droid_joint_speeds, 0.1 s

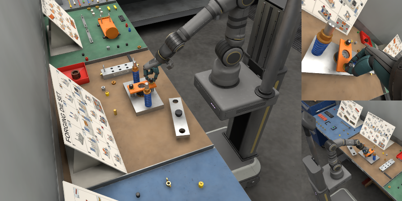R joints 9 -9 10 132 -35 30 58, 427 -30 93, -2 1 -100, 87 -50 -2, 4, tips 13 28 104, 13 53 106, 5 38 52. Torso joints 520. Base. Camera 691 847 825, -20 -70 -69, -94 33 -5

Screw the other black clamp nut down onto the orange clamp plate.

[-0.11, 0.78, 0.33, -0.79, -0.12, 1.66, 2.04, 1.00, 0.000, 0.000, 0.000, 0.000, 0.000, 0.000, 0.000, 0.000, 0.000, 0.000, 0.000, 0.000, 0.00]
